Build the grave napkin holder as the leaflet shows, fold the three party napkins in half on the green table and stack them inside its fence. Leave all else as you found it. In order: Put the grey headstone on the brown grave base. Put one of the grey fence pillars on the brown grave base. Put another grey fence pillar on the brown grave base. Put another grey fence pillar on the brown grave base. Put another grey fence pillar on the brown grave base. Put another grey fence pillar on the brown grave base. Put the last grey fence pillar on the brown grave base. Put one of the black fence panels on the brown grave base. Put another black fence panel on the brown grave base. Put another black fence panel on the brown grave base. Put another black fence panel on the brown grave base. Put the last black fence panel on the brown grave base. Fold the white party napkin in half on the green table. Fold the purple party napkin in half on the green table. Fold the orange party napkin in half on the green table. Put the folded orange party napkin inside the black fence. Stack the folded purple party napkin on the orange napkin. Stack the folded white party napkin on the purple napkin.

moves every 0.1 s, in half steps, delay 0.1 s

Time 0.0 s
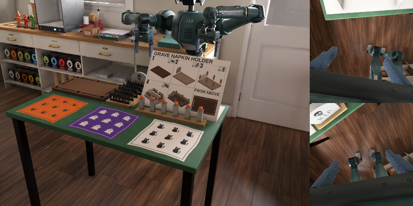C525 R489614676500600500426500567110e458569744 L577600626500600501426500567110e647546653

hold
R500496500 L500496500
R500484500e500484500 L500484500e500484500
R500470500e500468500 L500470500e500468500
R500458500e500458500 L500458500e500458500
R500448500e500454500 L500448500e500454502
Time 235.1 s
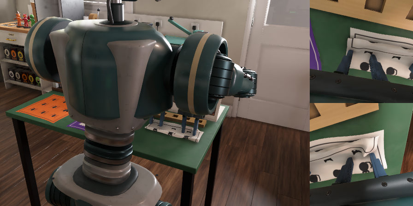C525 R545657511492598481590500457040e574577456 L509658527491598481591500458040e447578514

R511500520 L509500518
R511500522 L509500518e520490499
R511502522 L509500520e523492497
R509502522 L509498520
R511500520 L507500519
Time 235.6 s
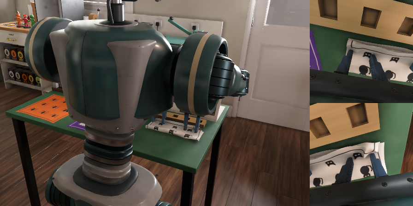C525 R547657517491598481590500457040e568577459 L512658532491598481591500458040e453577513

R511500522 L509500520
R511500522 L509500520
R509502520 L510500516
R507500517 L508500515
R506500513 L506500511
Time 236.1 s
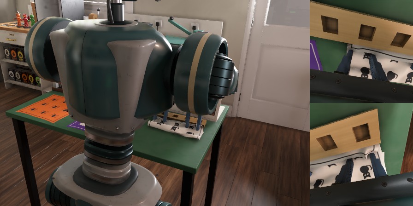C525 R550657523491598481590500457040e560578463 L514658537491598481591500458040e459577511

R505500509 L505500509
R503500505
L500500502
hold
hold
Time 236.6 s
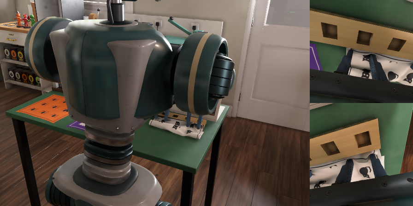C525 R550657524491598481590500457040e557578464 L515658539491598481591500458040e460577511

hold
R500494500 L500494500
R500486498 L498488500
R499474496 L498474498
R497464493 L497464493500502500500
R493462491504498499500e555472484 L498462489504502499500
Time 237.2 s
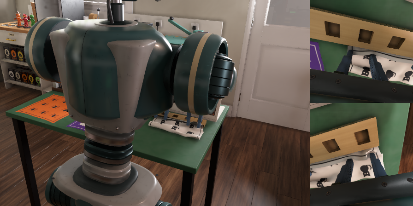C525 R550653524492598481590500457040e563575462 L514654538491598481591500458040e457575513

R492464487511498496500 L494464489509500497500
R491466480513500494500 L492466487513500494500
R490468476515500494500 L493468483515500492500
R487470478515500494500 L493468481517500493500e451472517
R487472478515500494500 L491470480515500492500
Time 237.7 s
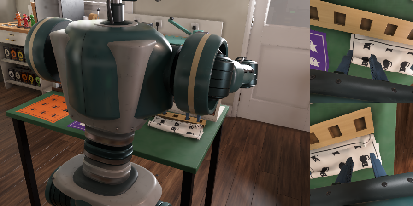C525 R548643519497600492591500458040e580568456 L513644534496600492590500457040e444569518

R491478482511500496500 L494476487511500494500
R494486489507500497500 L495486491507500497500
hold
hold
hold
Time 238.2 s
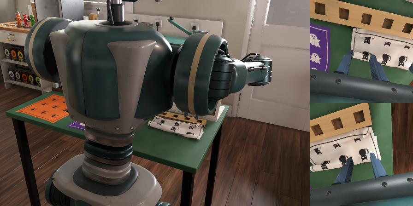C525 R547639516500600500591500458040e584566453 L511640532499600500590500457040e439567519

hold
R500500498
hold
R502504500 L500506500
R502512502 L502512500
R504524503 L502522500
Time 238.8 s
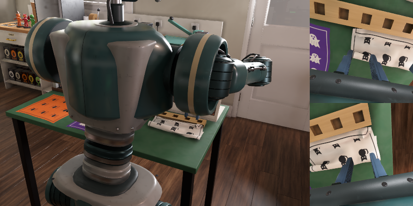C525 R547640516500600500591500458040e584566453 L511641532499600500590500457040e440567519

R505532505 L504532501502500498500
R507534505 L504536501
R507536505e492510501 L504536501
R506536503 L504536501
R506536503 L504538499
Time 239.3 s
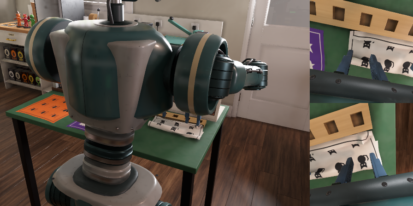C525 R548649517500600500591500458040e581570454 L513650532500600500590500457040e442572517

R506536503 L502538500
R502534502 L502534500
R498526500 L500526500
R500516500 L500516500
hold
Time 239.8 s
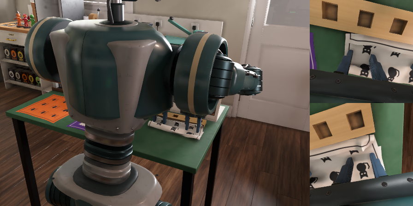C525 R549657518500600500591500458040e579575454 L513658532500600500590500457040e444576516

hold
L500500502
hold
L500500500
R499502496 L499500496
R497502491 L497500493
R492502485 L494500489
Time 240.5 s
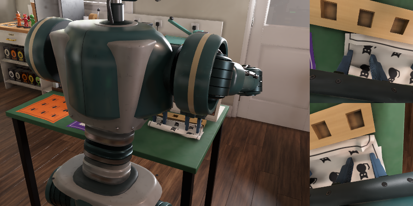C525 R549657517500600500591500458040e579575454 L513659531500600500590500457040e444577516

R489500480 L492500485
R487500478 L492500485
R490502476 L492500485
R490502476 L493500483e491494503
R489500478 L493500483e491494503
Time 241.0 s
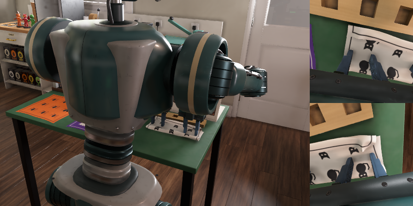C525 R546657511500600500591500458040e582575451 L510659527500600501590500457040e441576516

R489500478 L492500485e491496503
R490500476 L491502482
R488500476 L493500483
R489502478 L492500485
R493502483 L492500487
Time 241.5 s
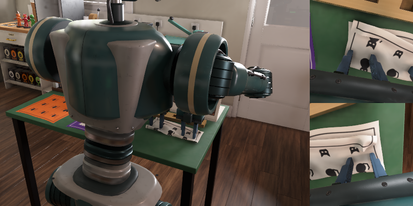C525 R543657505500600500591500458040e585575449 L508659522500600500590500457040e438576517

R494500489e504494499 L496500489
R495500493
hold
L500500500
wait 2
R500494500 L498492500
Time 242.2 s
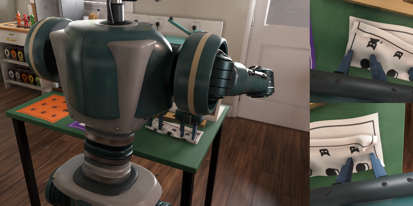C525 R542657503500600500591500458040e586574449 L508659521500600500590500457040e438576517

R502486498 L498486502500502500500
R506480499500492500500 L495480505500510500500
R510478502500480500500 L495478507498520500500
R512482502500472500500 L494482511498528500500
R512486502500468500500 L494486513500532500500
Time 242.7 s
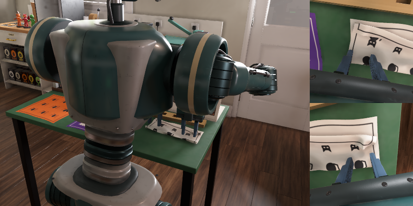C525 R544653503500600500595500469040e588571448 L507654523501600500584499446040e435573518

R512488502500464500500 L494488513500534502500
R512488502500464500500 L494488511500534502500
R512490502500466500500 L496490512500534500500
R512490502500466500474e506486499 L496490512500534500474e497486504
R510494504500466500500e504486503 L498492512500534500500e500488502
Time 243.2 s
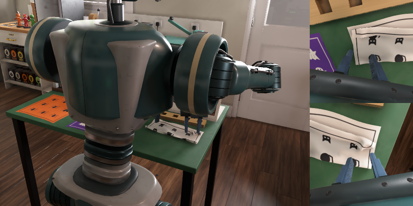C525 R547650504500600500600500502034e590568447 L505651526500600499563500422039e435570518

R507496505500466500500 L498496510500534500500e502490502
R503498505500466500500 L501500506500534500500
R503498505500466500500 L503498507502536500500
R503500507500466500500 L503498507500536500500
R503500507500466500500 L501500506500534500500
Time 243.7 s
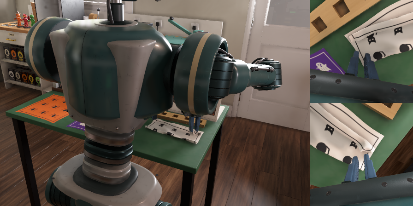C525 R548649505500600500594500534014e589567448 L505650528500600500534500406014e435569519

R503500507500466500500 L501500504500534500500
R503500505500466500500 L503500505500534500500
R501500504500464500500 L505500505500534500500
R501502506500466500500 L505502505500534500500
R501502506500466500500 L506502503500534500500
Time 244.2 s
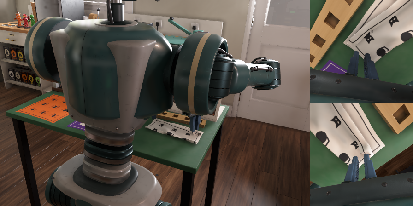C525 R549649507500600500578500562014e589567449 L506650529500600500502500400014e436569519

R499504506500466500500 L506504503500534500500
R497506508500466500500e493496509 L508506501500534500500e512496500
R495506507500464500500 L512508500500536500500
R497506508500464500500 L514506500500536500500
R497508508500468500500 L512508498500532500500
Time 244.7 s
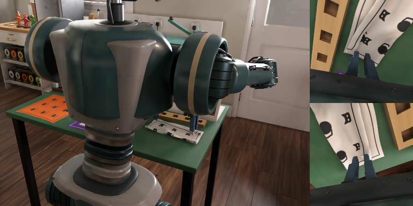C525 R548651508500600500554500584014e587567450 L509652530500600499469499405014e440569518

R495506505500476500500 L508506499500524500500
R495504503500484500500 L504504499502516500500
hold
L502500500500502500500
hold
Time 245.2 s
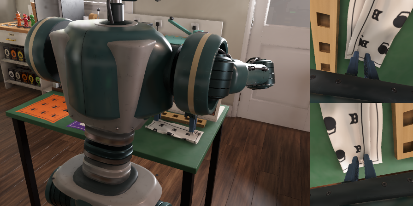C525 R548652509500600500543500590014e586568451 L510653530500600500457500410014e441569518

L500500500
hold
R500502498502500500500 L500502500
R501504496504500499500 L500506500504500499500
R501508494507500497500 L500510502509500497500
R497510491507500495500 L500512502509498495500
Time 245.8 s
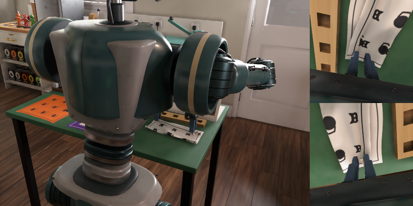C525 R548652509501600502543498590014e587568450 L510654530501600502457502410014e441570518

R497512491507500495500 L500514500509498495500
R497514493507500497500 L500516500507500497500
R501516496 L500516500
R500516498 L500514500
R502512500 L500510500
